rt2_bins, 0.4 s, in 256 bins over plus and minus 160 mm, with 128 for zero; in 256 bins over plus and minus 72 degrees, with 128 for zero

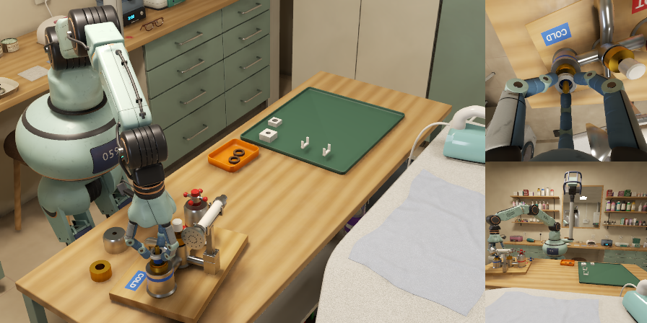R 576 -326 131, 0 0 -100, 59 81 0, 28, tips 0 -22 146, 19 10 146, -20 11 145. Base. Camera 1333 -1034 996, -50 67 -54, 81 59 -2

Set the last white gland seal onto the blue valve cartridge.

0 128 128 134 128 128 128 195 128 121 129 135 132 130 122 131 130 128 128 128
